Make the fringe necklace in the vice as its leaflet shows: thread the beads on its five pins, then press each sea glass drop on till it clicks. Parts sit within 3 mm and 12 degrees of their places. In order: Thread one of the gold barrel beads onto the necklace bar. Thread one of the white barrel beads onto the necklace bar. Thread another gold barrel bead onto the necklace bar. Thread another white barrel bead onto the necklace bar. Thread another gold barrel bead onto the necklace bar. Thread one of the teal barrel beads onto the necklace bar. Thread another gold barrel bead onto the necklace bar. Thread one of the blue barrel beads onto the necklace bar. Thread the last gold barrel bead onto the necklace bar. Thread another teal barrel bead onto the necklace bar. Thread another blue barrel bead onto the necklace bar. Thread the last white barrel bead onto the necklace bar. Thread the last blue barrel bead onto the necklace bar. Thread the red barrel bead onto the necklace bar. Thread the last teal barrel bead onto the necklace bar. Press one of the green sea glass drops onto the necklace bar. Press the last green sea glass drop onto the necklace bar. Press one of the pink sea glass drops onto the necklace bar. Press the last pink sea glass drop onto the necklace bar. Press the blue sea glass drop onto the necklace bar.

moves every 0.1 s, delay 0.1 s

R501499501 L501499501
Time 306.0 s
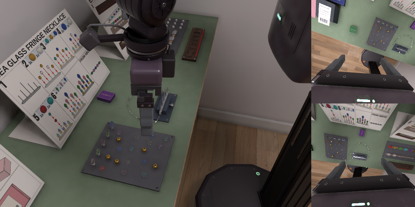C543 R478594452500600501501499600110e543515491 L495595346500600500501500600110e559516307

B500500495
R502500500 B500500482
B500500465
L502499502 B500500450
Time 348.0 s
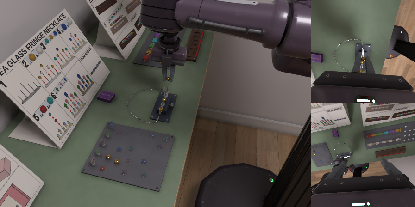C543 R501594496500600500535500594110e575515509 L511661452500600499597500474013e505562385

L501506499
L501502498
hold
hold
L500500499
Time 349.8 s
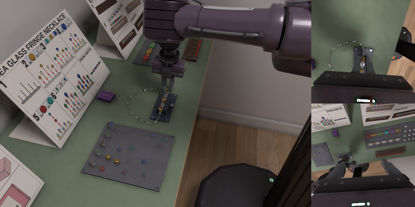C543 R501594496500600500535500594110e575515509 L510673452500600500597500474013e505569386

L501504498500500500508
hold
hold
hold
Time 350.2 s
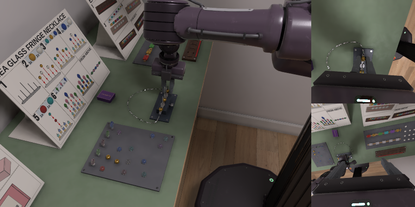C543 R501594496500600500535500594110e575515510 L511674451500600500597500474021e506570387

hold
hold
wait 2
L500493500
L501485499
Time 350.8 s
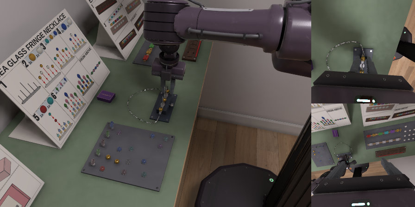C543 R501594496500600500535500594110e575515509 L510673452500600500596500474021e506569386

L501473497e498482494
L500464493
L500462482
L500468470
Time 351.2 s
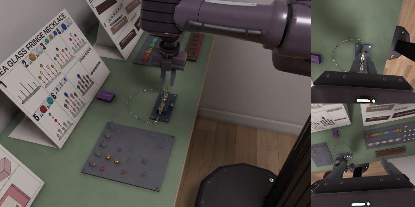C543 R501594496500600500535500594110e575514510 L510659448499600500597501474021e504560381

L499480459
L498493452
L498504451e499497458
L499511452
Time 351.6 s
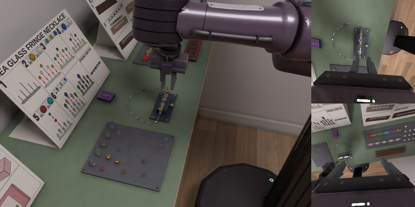C543 R501594495500600500535500594110e575515510 L509655429500600500597501474021e502557361

L499515454
L499518455
L499522458
L499524462
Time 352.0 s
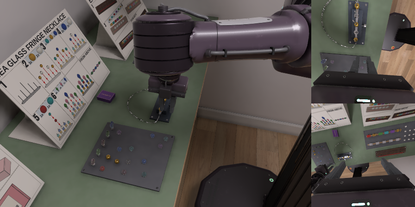C543 R501594495500600501535499594110e575515509 L508663409500600500597500474021e504560344

L499524470e505509480
L500523480e503507490
L501517490
L501511497
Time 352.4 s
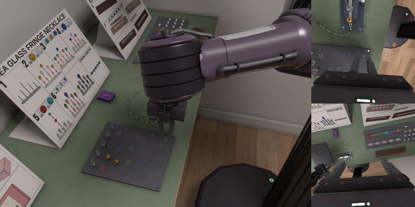C543 R501594495500600501535499594110e575515509 L508673399500600500597500474021e506564337

L501505500
hold
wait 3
L501499501
L501499502
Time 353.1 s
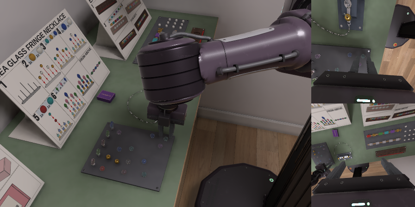C543 R501594495500600501535499594110e575515509 L508675399500600500597500474021e506565337

hold
L501499500
hold
hold
L501507499
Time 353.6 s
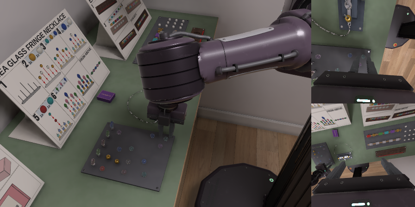C543 R501594495500600501535499594110e575515509 L508675400500600500597500474021e506565338

L501514498
L501514499
L501509500
hold
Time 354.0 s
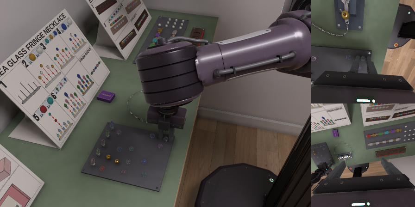C543 R500594495500600501535499594110e575515509 L508680399500600500597500474021e506568339

hold
L501499500500500500479
hold
hold
hold
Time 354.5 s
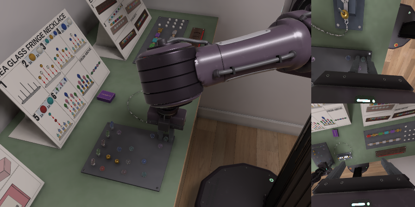C543 R501594495500600501535499594110e575515509 L508680399500600500597500474015e506568339

hold
hold
hold
L501496505
L500491512
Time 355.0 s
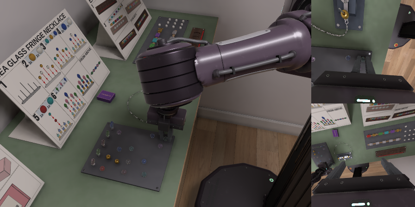C543 R501594495500600501535499594110e575515509 L508680400500600500597500474013e505568339

L497483523
L496476532
L496473538e492487533
L495474540
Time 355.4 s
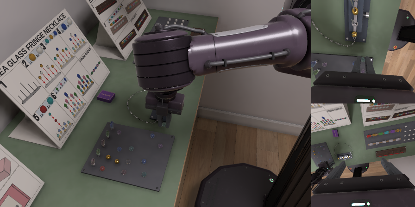C543 R500594495500600501535499594110e575515509 L506670413500600500597500474013e503564350

L496478536
L497483529
L498490519
L499496511
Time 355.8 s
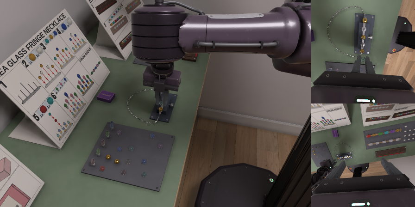C543 R501594496500600501535499594110e575515510 L504663426500600500596500474013e502561360

L500499505
hold
hold
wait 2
L501500498
